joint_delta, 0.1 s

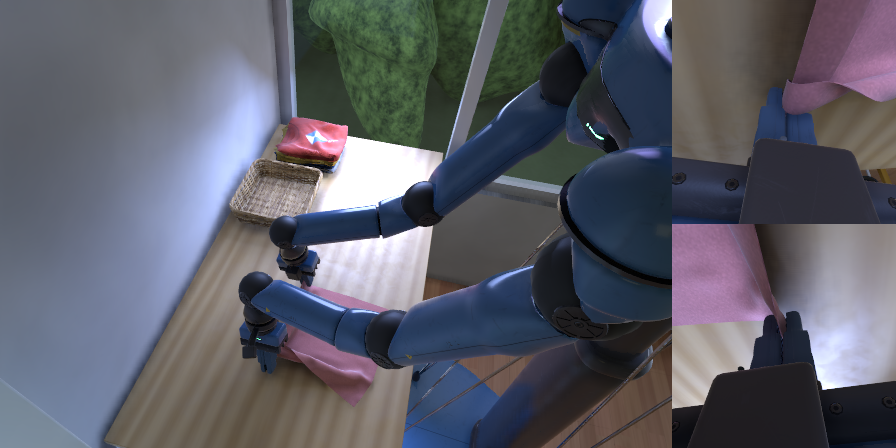R joints -19 27 52 -5 -90 -71, 522 -87 27, -16 -14 -98, 99 -1 -16, 6. L joints -13 25 54 -14 -92 -77, 523 166 26, -15 28 -95, -99 0 16, 5. Torso joints 767. Base. Camera 264 551 1036, 18 -64 -75, -95 -31 3

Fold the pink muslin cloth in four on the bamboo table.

R502510479503508494494 L502506486504504497495 B500500500
